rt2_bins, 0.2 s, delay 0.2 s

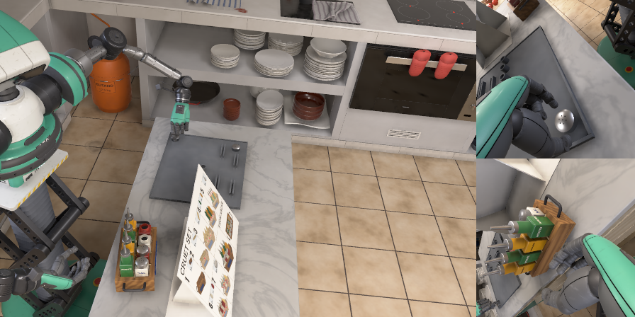R 323 -194 139, -2 100 -7, 68 -4 -74, 30, tips 15 24 125, 21 70 125, 4 69 125, -12 70 122, -28 72 109. L 280 552 37, -1 -1 -100, -26 97 0, 29, tips 15 -17 124, 15 -77 126, 6 -44 74, -10 -40 66, -21 -39 60. Base. Camera 917 -818 1232, -19 73 -66, 94 32 9

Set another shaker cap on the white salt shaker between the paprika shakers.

0 128 128 128 128 128 128 175 128 128 128 128 128 128 128 128 128 128 128 128 128 128 128 128 128 127 128 128 128 188 128 125 128 128 131 127 128 128 128 128 128 128 128 128 128 128 128 128
